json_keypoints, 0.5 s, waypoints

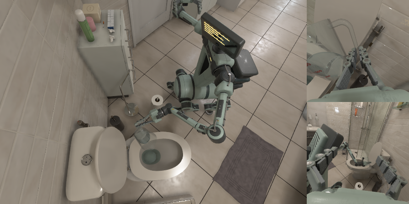R 319 -82 1039, 8 99 -7, 100 -8 -4, 116. L 634 417 604, 91 39 -12, 38 -69 62, 9. Camera 575 661 1518, -6 -41 -91, -100 7 3
{"right": {"points": [309.5, -201.7, 1047.6, 251.6, -76.7, 1041.8, 387.0, -88.1, 1036.6]}, "left": {"points": [524.4, 369.5, 618.5, 639.2, 406.9, 613.5, 628.3, 426.8, 595.4]}}

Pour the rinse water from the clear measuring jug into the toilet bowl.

{"right": {"points": [309.4, -201.9, 1047.6, 251.5, -76.9, 1041.7, 386.9, -88.3, 1036.7]}, "left": {"points": [510.0, 386.6, 626.1, 622.4, 429.7, 627.4, 617.1, 439.5, 610.8]}}
